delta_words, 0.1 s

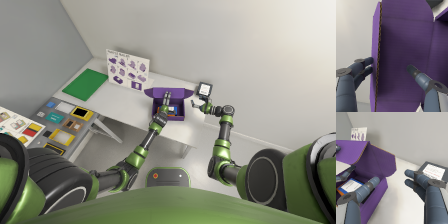R 210 724 525, -42 34 84, 90 0 44, 54, tips 0 -36 145, 12 35 147, -12 35 147. L 2 726 549, 24 -11 97, 0 99 11, 72, tips 0 41 146, 12 -47 146, -12 -49 146. Base. Head 0 60. Camera 906, 0 87 50, 100 0 0

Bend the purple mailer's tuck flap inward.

R right 0 open 1t500500500i500500500m500501500 L left 2 up 14 near 4 tipaway 0 close 15t500498500i500503500m500504501 B500500500
